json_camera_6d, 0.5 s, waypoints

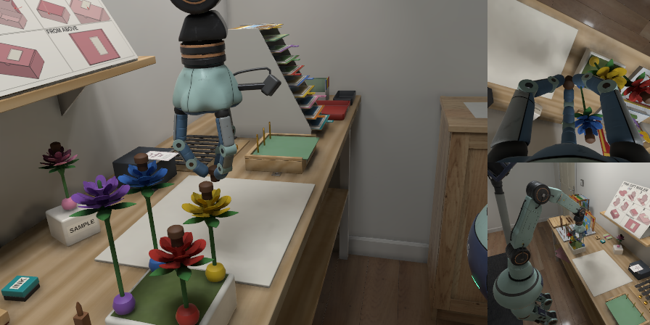R -44 6 645, 6 93 37, -46 36 -81, 15, tips 0 -16 146, 14 7 146, -13 8 146. Base. Camera 1236, -7 -93 -36
{"arm": {"position": [-0.044, 0.006, 0.645], "rotation": [0.885, 0.124, -0.449, -0.462, 0.356, -0.813], "gripper": 0.015, "thumb": [0.000, -0.016, 0.146], "index": [0.014, 0.007, 0.146], "middle": [-0.013, 0.008, 0.146]}, "base": [0.000, 0.000, 0.000]}

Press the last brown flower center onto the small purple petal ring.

{"arm": {"position": [-0.141, -0.035, 0.524], "rotation": [0.886, 0.137, -0.443, -0.461, 0.357, -0.812], "gripper": 0.000, "thumb": [0.000, -0.013, 0.145], "index": [0.010, 0.005, 0.144], "middle": [-0.009, 0.005, 0.144]}, "base": [0.000, 0.000, 0.000]}
